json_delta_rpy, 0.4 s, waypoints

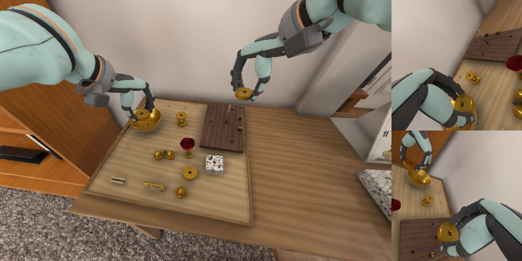R 589 -103 201, 2 2 -100, 86 51 2, 28, tips 13 14 105, 20 56 106, 5 54 106. L 601 132 130, 3 -1 -100, -84 55 -3, 30, tips 13 -12 105, 20 -55 106, 5 -55 106. Base. Head 0 21. Camera 319 0 368, 67 0 -74, 0 -100 0

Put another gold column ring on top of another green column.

{"right": {"position": {"x": 12.0, "y": -26.0, "z": 18.0}, "rotation": {"roll": -0.5, "pitch": -0.5, "yaw": -4.0}, "grip": 0.17, "thumb": {"thumb_x": 0.8, "thumb_y": 16.4, "thumb_z": -2.9}, "index": {"index_x": -1.4, "index_y": -9.0, "index_z": -2.3}, "middle": {"middle_x": -0.4, "middle_y": -6.2, "middle_z": -3.4}}, "left": {"position": {"x": 0.2, "y": 0.9, "z": -0.7}, "rotation": {"roll": 0.0, "pitch": 0.2, "yaw": -0.3}, "grip": 0.19, "thumb": {"thumb_x": 0.4, "thumb_y": -11.6, "thumb_z": -1.3}, "index": {"index_x": -0.8, "index_y": 5.2, "index_z": -1.8}, "middle": {"middle_x": -0.1, "middle_y": 5.6, "middle_z": -1.8}}, "base": {"forward": 0.0, "left": 0.1, "turn_left": 0.0}}
